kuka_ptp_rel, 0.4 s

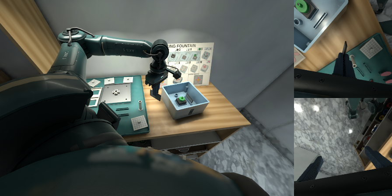R joints -4 118 34 124 -50 96 -134, 295 -294 320, 0 0 -100, 0 100 0, 110. L joints 105 65 -104 118 -85 88 -36, 391 281 142, -1 1 -100, -100 -3 1, 3. Torso joints 355. Base. Head 43 46. Camera 88 56 484, 51 48 -71, 69 -73 0

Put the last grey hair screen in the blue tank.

R: PTP_REL {A1 -0.03, A2 -0.02, A3 -0.05, A4 0.24, A5 -0.09, A6 -0.18, A7 0.15}
L: PTP_REL {A1 -5.08, A2 -17.36, A3 1.07, A4 -19.07, A5 0.05, A6 -3.45, A7 -27.06}
L: GRIP(0.0)
SET_torso({t1 1.4})
